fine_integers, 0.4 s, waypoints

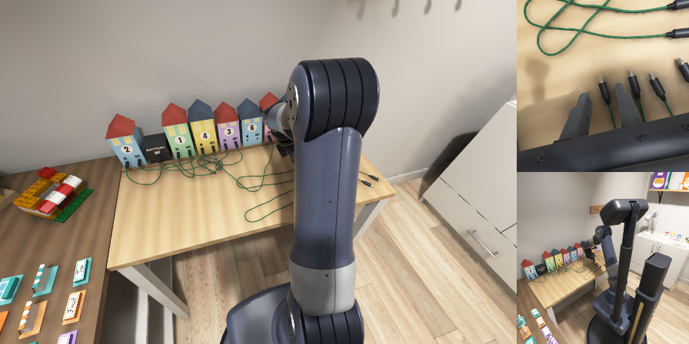R 508 -164 41, 0 -42 -91, -100 1 0, 32. Base. Head -16 48. Camera 17 131 601, 64 -19 -74, -28 -96 0
50841,-16385,4136,19746,-19904,4370,3207,0,0,0,-2862,8335

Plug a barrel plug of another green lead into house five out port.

50866,-16540,3459,19780,-19874,4369,2395,1,0,-1,-2750,8339
